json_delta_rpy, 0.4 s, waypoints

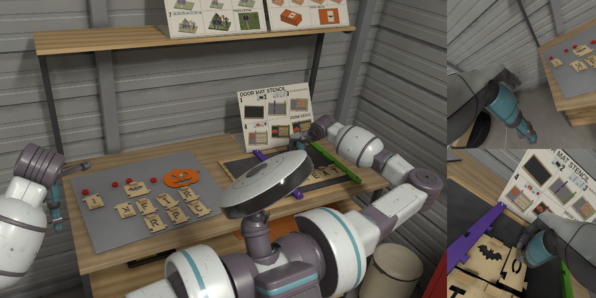R 743 -580 53, 0 -1 -100, 100 -2 0, 6, tips 21 48 153, 30 74 154, 6 75 154. L 455 476 303, 0 1 -100, -97 -26 0, 119, tips 21 14 152, 30 -130 154, 6 -130 154. Base. Camera -449 439 1021, 75 -40 -53, -44 -90 6

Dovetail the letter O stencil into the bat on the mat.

{"right": {"position": {"x": -2.1, "y": -0.3, "z": -0.5}, "rotation": {"roll": 0.0, "pitch": 0.6, "yaw": -0.5}, "grip": 0.00, "thumb": {"thumb_x": 3.5, "thumb_y": 24.1, "thumb_z": -9.9}, "index": {"index_x": -1.4, "index_y": -16.0, "index_z": -6.5}, "middle": {"middle_x": 0.2, "middle_y": -8.8, "middle_z": -3.7}}, "left": {"position": {"x": -0.2, "y": 0.2, "z": 0.0}}, "base": {"forward": 0.0, "left": 0.1, "turn_left": 0.0}}
